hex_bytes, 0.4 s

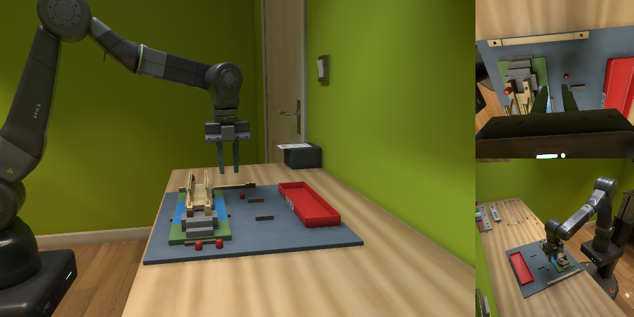R -31 205 855, 0 100 0, 99 0 11, 25. Base. Camera 1148, -1 21 98, 100 4 0

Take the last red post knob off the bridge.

803401765800800800C55800800800
